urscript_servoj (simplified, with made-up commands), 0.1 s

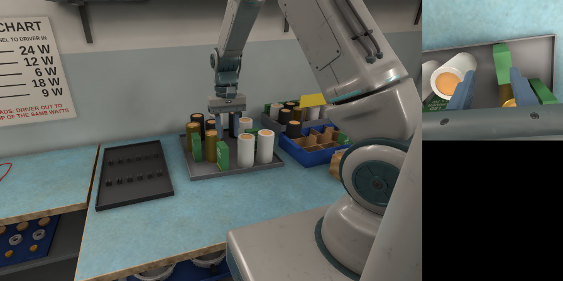R joints -25 32 -19 106 14 51 3, 523 88 141, -11 0 -99, 9 100 -1, 44. Torso joints 510. Base. Camera -161 333 486, 86 -24 -45, -28 -96 -3
servoj([-0.4360, 0.5531, -0.3373, 1.8436, 0.2498, 0.8969, 0.0591])
rq_move(153)
set_torso([0.510])
set_base([0.000, 0.000, 0.0000])

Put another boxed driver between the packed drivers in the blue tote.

servoj([-0.4520, 0.5631, -0.3127, 1.8241, 0.2334, 0.8985, 0.0275])
set_base([0.000, 0.000, 0.0002])
